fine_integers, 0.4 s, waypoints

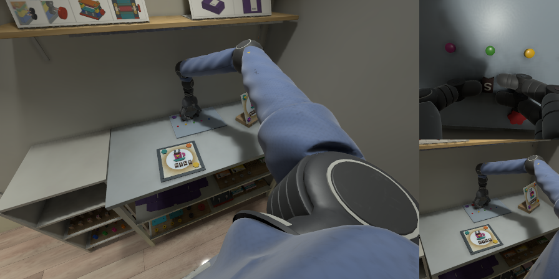R 915 -581 816, -1 1 -100, 33 95 0, 21, tips 0 -22 159, 15 21 160, -15 21 160. Camera 120 -62 1493, 54 -48 -69, -66 -75 0
91512,-58086,81589,-5160,-30871,-82,2064,0,-2237,15893,1517,2065,15976,-1517,2087,15983

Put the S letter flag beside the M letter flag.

91480,-58065,81083,-5307,-30860,-92,1857,0,-2026,15872,1517,1874,15981,-1517,1896,15988
